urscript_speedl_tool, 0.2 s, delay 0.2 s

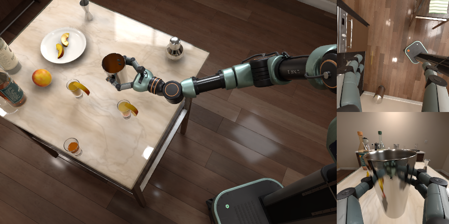R -180 888 590, -90 7 44, 43 -6 90, 66, tips 0 -44 145, 12 40 147, -12 39 147. L 346 522 -259, -25 97 1, 39 9 92, 126, tips 0 75 145, 12 -74 147, -12 -74 147. Camera 1039, 1 90 43, 100 -1 0

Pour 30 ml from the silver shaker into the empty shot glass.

speedl(in_tool([-0.077, 0.139, -0.012, -0.01, 0.00, 0.06]), a=5) # right
rq_move(151) # right
set_thumb([0.000, 0.000, 0.000]) # right
set_index([0.000, 0.000, 0.000]) # right
set_middle([0.000, 0.000, 0.000]) # right
speedl(in_tool([0.000, 0.000, 0.000, 0.00, 0.00, 0.00]), a=5) # left
rq_move(0) # left
set_thumb([0.000, 0.000, 0.000]) # left
set_index([0.000, 0.000, 0.000]) # left
set_middle([0.000, 0.000, 0.000]) # left
